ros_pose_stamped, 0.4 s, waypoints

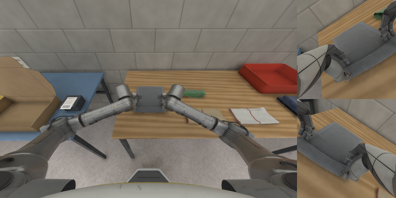R 584 -100 49, -17 13 -98, 98 6 -17, 28, tips 15 29 134, 25 73 136, 7 73 135, -11 73 132. L 584 88 48, -17 -13 -98, -98 6 16, 28, tips 15 -29 134, 25 -73 135, 7 -73 135, -11 -73 131. Base. Head 0 49. Camera 135 0 644, 66 0 -75, 0 -100 0
right_pose: {position: {x: 0.5836, y: -0.1000, z: 0.0492}, orientation: {x: -0.687, y: -0.719, z: 0.012, w: 0.109}}
right_gripper: {position: 0.0277}
right_thumb: {thumb_x: 0.0150, thumb_y: 0.0289, thumb_z: 0.1343}
right_index: {index_x: 0.0250, index_y: 0.0728, index_z: 0.1356}
right_middle: {middle_x: 0.0068, middle_y: 0.0727, middle_z: 0.1351}
right_ring: {ring_x: -0.0112, ring_y: 0.0731, ring_z: 0.1317}
left_pose: {position: {x: 0.5841, y: 0.0882, z: 0.0482}, orientation: {x: 0.687, y: -0.719, z: -0.011, w: 0.108}}
left_gripper: {position: 0.0279}
left_thumb: {thumb_x: 0.0149, thumb_y: -0.0286, thumb_z: 0.1341}
left_index: {index_x: 0.0249, index_y: -0.0726, index_z: 0.1351}
left_middle: {middle_x: 0.0066, middle_y: -0.0726, middle_z: 0.1354}
left_ring: {ring_x: -0.0113, ring_y: -0.0729, ring_z: 0.1314}
base: {forward: 0.0000, left: 0.0000, turn_left: 0.000}
head: {pan: 0.001, tilt: 0.848}

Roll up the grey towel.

right_pose: {position: {x: 0.5647, y: -0.1000, z: 0.0544}, orientation: {x: -0.695, y: -0.715, z: -0.074, w: 0.026}}
right_gripper: {position: 0.0281}
right_thumb: {thumb_x: 0.0153, thumb_y: 0.0281, thumb_z: 0.1345}
right_index: {index_x: 0.0250, index_y: 0.0727, index_z: 0.1356}
right_middle: {middle_x: 0.0069, middle_y: 0.0727, middle_z: 0.1352}
left_pose: {position: {x: 0.5647, y: 0.0884, z: 0.0532}, orientation: {x: 0.694, y: -0.716, z: 0.071, w: 0.028}}
left_gripper: {position: 0.0280}
left_thumb: {thumb_x: 0.0152, thumb_y: -0.0286, thumb_z: 0.1337}
left_index: {index_x: 0.0249, index_y: -0.0728, index_z: 0.1351}
left_middle: {middle_x: 0.0066, middle_y: -0.0727, middle_z: 0.1349}
left_ring: {ring_x: -0.0113, ring_y: -0.0730, ring_z: 0.1314}
base: {forward: -0.0003, left: 0.0000, turn_left: 0.000}
